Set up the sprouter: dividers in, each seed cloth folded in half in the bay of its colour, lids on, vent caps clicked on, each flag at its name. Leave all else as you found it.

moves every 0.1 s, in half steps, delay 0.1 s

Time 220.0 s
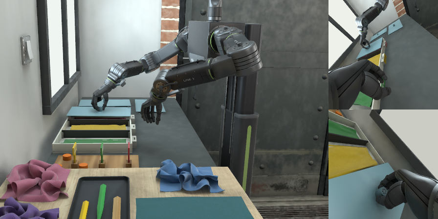C515 R426611667498600500411498455014t512526604i521553605m505552605r491536547l482535543e482564745 L494601585507600505556500417019t513476604i517445605m504445605r489445602l477444592e566532534

R502500501497500500500t501514495i499495498m500491496
R502502501t501516494
R502506501497500500500t501515495
R502506501497500500500t501516494i498494498m500490495
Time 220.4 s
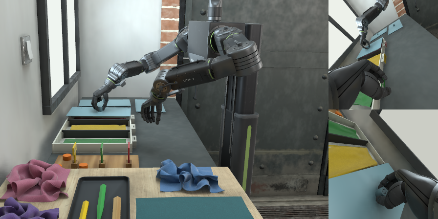C515 R426612667498600499411498455014t513526604i521553605m505553605r491536547l482535543e483565745 L494601585507600505556500417019t513476604i517445605m504445605r489445602l477444592e566532534

R502508501t501518493i498492498m500489495
R502508501
R502510501t501519493m500488495
R502512501
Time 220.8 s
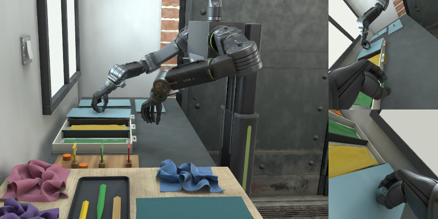C515 R426613666498600498411497455014t513527604i520553605m505553605r491536547l482535543e483565745 L494601585507600505556500417019t513476604i517445605m504445605r489445602l477444592e566532534

R502514501t501518494i499493498m500489495
R502516501
Rt501516494i499494498
Rm500490496
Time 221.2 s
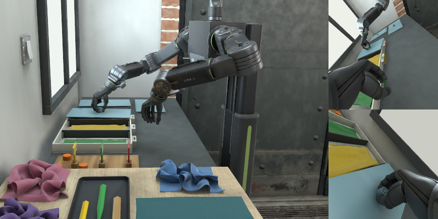C515 R426614666497600498411497455014t512527604i521552605m505553605r491536547l482535543e483566745 L495601585507600505556500417019t513476604i517445605m504445605r489445602l477444592e566532534

hold
Rt501519493i498493498m500489495
Rt502522491i498492497m500487494
Rt502524490i498491497
R502512501m500486494
R502508501t502525490i498490497
R502504501t502524490i498491497
R502500501t502523491
R502496501500498500500t502521492i498492498m500487495
R502496501t502520493i498493498m500488495
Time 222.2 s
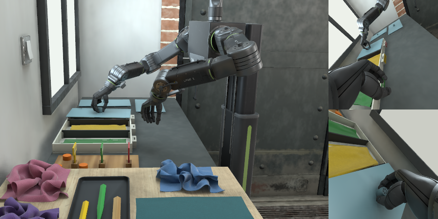C515 R426614666498600498411497455013t512527603i520552605m505553605r491536547l482535543e483566745 L494601585507600505556500417019t513476604i517445605m504445605r489445602l477444592e566533534

R503494502t502519493
R503496502500496500500t501517494i499493498m500489495
R504496501t501515495i499494498m500490496
R503496500498494499500t501514495i499495498m500491496
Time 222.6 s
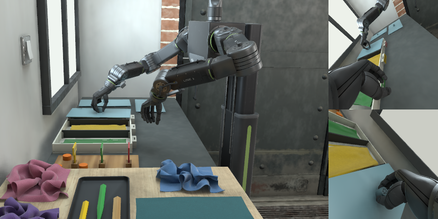C515 R426613666498600498411497454014t512527604i520552605m505553605r491536547l482535543e483565745 L494601585507600505556500417019t513476604i517445605m504445605r489445602l477444592e566532534

Rt501513496
R502498501500496500500t501512496
R502498501t500514496
R502498501500498500500t501515495m499490496
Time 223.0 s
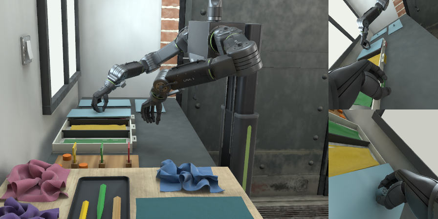C515 R426613666498600497412497452014t512526604i520553605m505553605r491536547l482535543e483565745 L494601585507600505556500417019t513476604i517445605m504445605r489445602l477444592e566532534

Rt501517494i499493498m499489495
hold
hold
R502500501
